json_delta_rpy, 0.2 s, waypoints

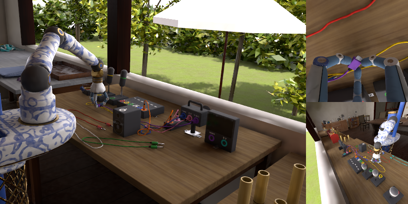R 537 277 788, 1 -1 -100, 77 63 0, 23, tips 0 -23 133, 15 11 132, -14 10 132. Base. Camera -421 -1157 1376, 67 68 -31, 72 -69 5

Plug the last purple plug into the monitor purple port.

{"arm": {"position": {"x": -28.3, "y": -31.5, "z": 11.8}, "rotation": {"roll": 0.1, "pitch": -0.2, "yaw": 6.2}, "grip": 0.05, "thumb": {"thumb_x": 0.0, "thumb_y": 7.4, "thumb_z": -3.7}, "index": {"index_x": -4.7, "index_y": -4.6, "index_z": -2.9}, "middle": {"middle_x": 4.7, "middle_y": -4.9, "middle_z": -4.0}}, "base": {"forward": 0.0, "left": 0.2, "turn_left": 0.0}}
